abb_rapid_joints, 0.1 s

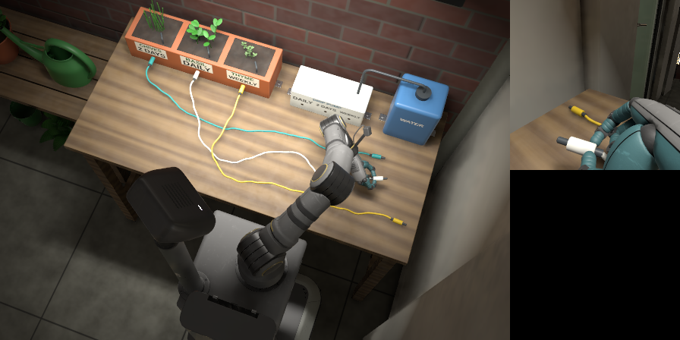R joints 37 51 37 95 106 -95 29, 425 -233 900, 19 -69 -70, -96 -28 2, 2, tips 15 27 91, 16 48 92, 6 36 55. Torso joints 545. Base. Camera -299 -131 2570, 35 14 -93, 34 -94 -1
MoveAbsJ [37.5,51.0,37.3,95.2,106.3,-95.3,28.9], vmax, fine, tool0;
g_MoveTo 2.4;
Set_thumb [14.8,27.2,90.5];
Set_index [15.5,48.0,92.3];
Set_middle [5.6,36.3,54.6];
Set_torso [544.8];
Set_base [0.0,0.0,0.0];

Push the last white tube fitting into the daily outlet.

MoveAbsJ [33.8,47.8,40.7,102.3,104.4,-93.6,28.1], vmax, fine, tool0;
g_MoveTo 0.0;
Set_thumb [15.7,35.8,86.2];
Set_index [17.5,38.1,86.8];
Set_middle [5.6,36.2,53.7];
Set_base [0.0,-0.1,0.0];
